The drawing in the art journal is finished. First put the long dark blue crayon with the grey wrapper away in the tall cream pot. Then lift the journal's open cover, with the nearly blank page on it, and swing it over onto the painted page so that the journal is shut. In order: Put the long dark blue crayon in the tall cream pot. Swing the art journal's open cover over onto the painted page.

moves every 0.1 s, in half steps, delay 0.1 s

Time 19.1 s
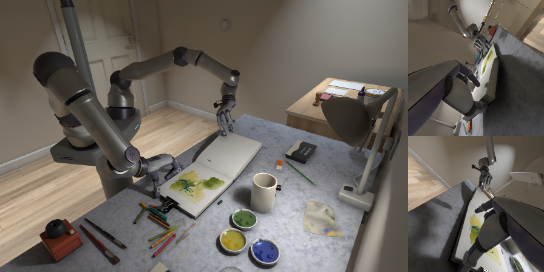C530 R469642421536592516559464572085t515474629i528615637m505536599r489531588 L526628488528580446550536579019t520478637i525421638m506463599r489469588

R501500502 L467422455533500481500
R498500501 L458422446534500476500t503480495
R498500501t501508504 L452426440534500476500
R497500499 L444430431534502476500t503484496
R499500498t501506503 L442440428532502475500t503485496
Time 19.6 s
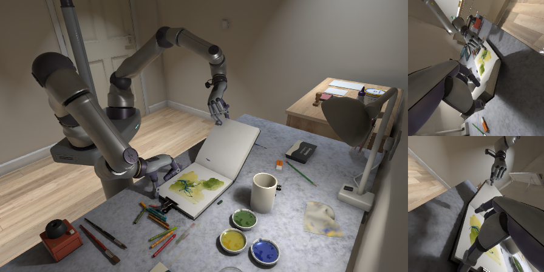C530 R468641420537592516559463572084t515475629i528615637m506536599r489531588 L518607478545585473553499585013t518471636i525421638m506463599r489469588

R499498498t501505503 L438450425532502475500t503487497
R496496498 L435458420533504477500t503488497
R495488496501500497500t500503502 L437472419532504480500t503489498
R490476492498502497500 L438484421532502480500t503491498
R480454480497502495500t500502500 L439494423532500480500t503492498
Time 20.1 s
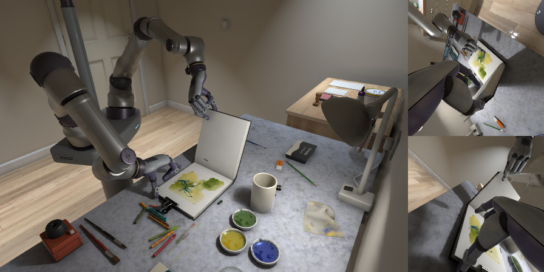C530 R468640419538591517559462572080t516479632i528615637m505536599r489531588 L504593461564577496551462577012t517471636i525421638m505463599r489469588

R467436467499502491500t501507503 L442502428531498478500t503492498
R450430456502500492500t501508504 L450510437527498478500t503493499
R436428444505498492500t500505503 L457516444521498482500t503494499
R427432437508498495500t500502501 L468518457518496484500t503495499
R425440434508496497500 L476518466513496487500t503495499
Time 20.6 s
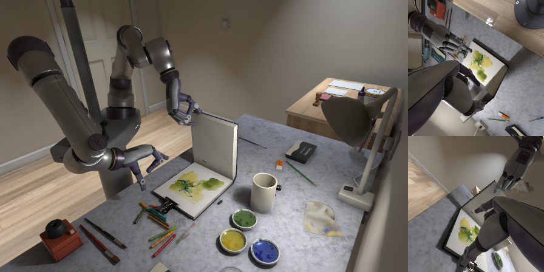C530 R457623409544588517557458571072t517487635i528615637m506536599r489531588 L490591444578561515540433563014t516472636i525421638m505463599r489469588

R418446431504496500500 L481510474510498489500t503496499
R418452431504494502500 L487502480505498492500t503496500
R415454431502494503500 L491494487501498494500t503497500
R415458431502494506500 L492490488t503500500
R413462430501494509500 L489494486t501502501
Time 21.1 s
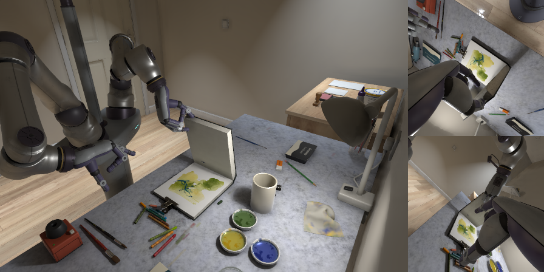C530 R435608392544587522553455571072t516487635i528615637m505536599r489531588 L485591438583552521531425559011t518470636i525421638m505463599r489469588

R417468432499496510500 L485502484t498506501
R426472443495502508500 L486508485t497506501
R442480457493506507500 L490512488
R462488470494508506500 L493510493
R477492482497506502500 Li500502500
